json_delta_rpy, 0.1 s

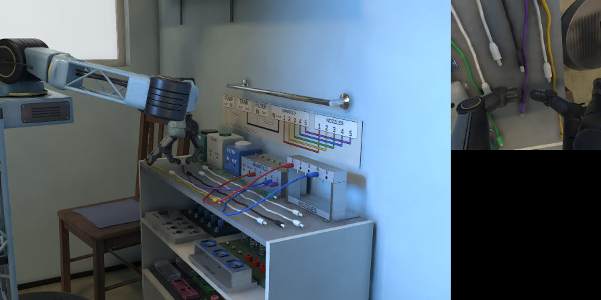R 603 -2 33, -2 0 -100, -94 34 2, 14, tips 0 -20 158, 30 125 157, 0 17 160, -30 125 157. Camera -273 -1701 491, 52 83 -21, 85 -53 0

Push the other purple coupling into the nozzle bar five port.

{"arm": {"position": {"x": 1.7, "y": 3.7, "z": -0.6}}}
